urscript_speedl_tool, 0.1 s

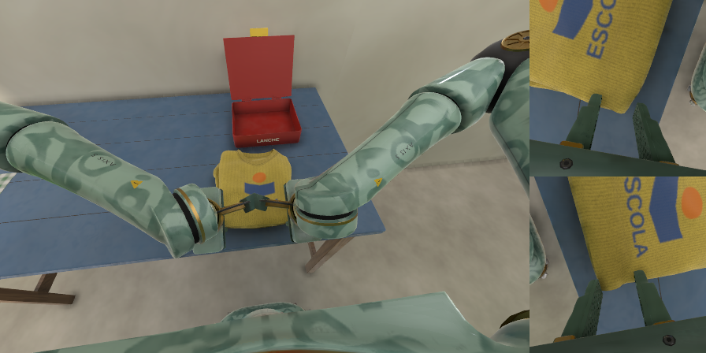R 59 422 195, -10 93 37, -10 -38 92, 36. L -100 423 180, 2 92 39, 10 39 -92, 36. Base. Head -7 54. Camera 509, 0 81 58, 100 0 0

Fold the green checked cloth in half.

speedl(in_tool([-0.013, 0.027, -0.108, 0.19, -0.02, 0.00]), a=5) # right
rq_move(171) # right
speedl(in_tool([-0.006, -0.030, -0.107, -0.18, -0.03, -0.04]), a=5) # left
rq_move(172) # left
set_base([0.000, 0.000, 0.00])
set_head([0.00, 0.00])
